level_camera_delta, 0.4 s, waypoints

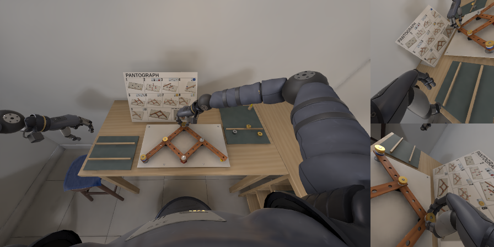R -8 573 433, 1 100 0, -92 1 40, 17, tips 16 31 124, 23 63 125, 6 64 125, -10 41 57, -21 41 52. L -475 492 312, 0 100 0, -56 0 -83, 41, tips 15 -19 124, 24 -75 125, 6 -75 125, -10 -40 65, -21 -39 59. Base. Head -9 53. Camera 644, 0 80 61, 100 0 0

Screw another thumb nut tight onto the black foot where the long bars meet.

R500501499499544500485t503525490i498489496m499487495r499501499l500501498 L499500499500500500499t500500500i500500500m500500500r500500500l500499499 B500500500
